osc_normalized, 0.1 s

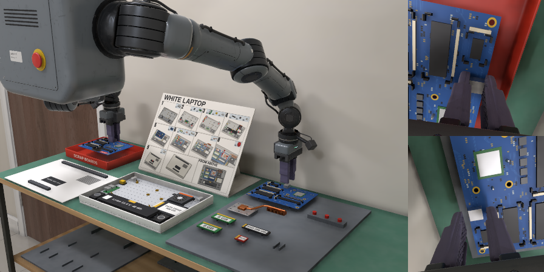R 625 -261 58, 0 0 -100, -100 -3 0, 27. L 554 506 63, 0 0 -100, 100 -1 0, 17. Base. Camera -691 -1025 671, 73 62 -30, 64 -77 -2

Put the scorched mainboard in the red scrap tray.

[0.002, 0.001, -0.030, 0.000, 0.000, 0.000, 0.43, -0.005, 0.002, -0.056, 0.000, 0.000, 0.000, 0.99, 0.000, 0.000, 0.000]
